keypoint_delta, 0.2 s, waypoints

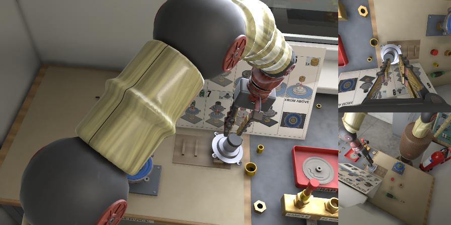R 192 813 578, -18 98 2, -98 -18 12, 26. Camera 950, 0 79 61, 100 -1 0

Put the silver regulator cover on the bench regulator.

R530519500511508498453485511
